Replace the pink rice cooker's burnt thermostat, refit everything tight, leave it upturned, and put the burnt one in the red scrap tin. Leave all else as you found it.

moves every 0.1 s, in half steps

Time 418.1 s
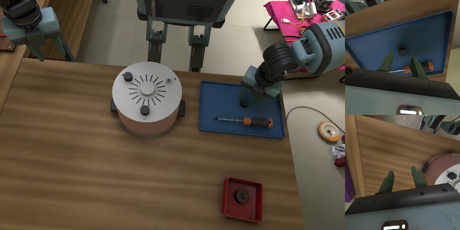C566 R426632352500600499593500537046e374585408 L579671345500600501586500449046e649590364

L500544498
L500540500
L500528500
L500514500
hold
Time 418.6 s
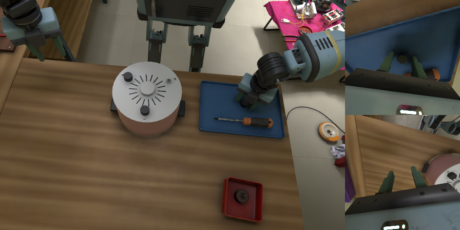C566 R426632352500600499593500537046e374585408 L579680345500600501586500449046e647593363

hold
L500500500500500500460
L500500500500500500460
L500500500500500500462
hold
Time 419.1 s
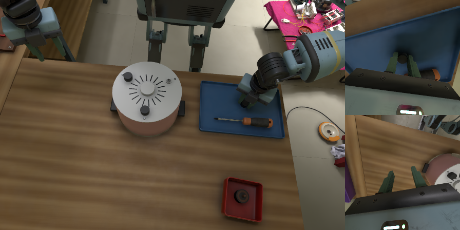C566 R426632352500600499593500537046e374585408 L579680345500600500586500449025e647594363

hold
hold
L500484500
L500464500
L500434500
L498410500e513458513
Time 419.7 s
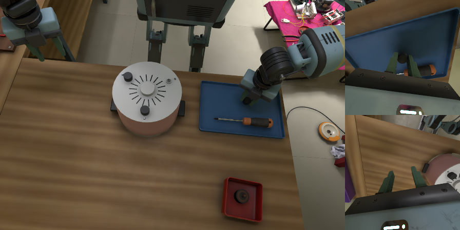C566 R426632352500600499593500537046e374585408 L579672344500600500586500449025e649590364

L496402502e507452510
L490402501
L476414501
L460432500
L442450500
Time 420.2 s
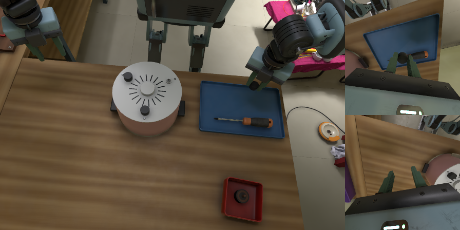C566 R426632352500600499593500537046e374585408 L574647345500600500586500449025e648579363

L426466500e440468438
L410480501
L398492500
L392500503
L390500503e392492436
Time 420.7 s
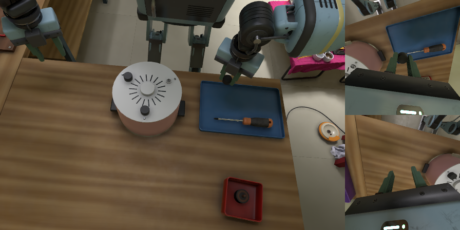C566 R426632352500600499593500537046e374585408 L549642345501600501586499449025e625574343

R500500500500498500500 L390500503e389494447
L390500501e387498457
R500498500500500500500 L392500501e390498469
L396500502e394500478
L410500501e411502487
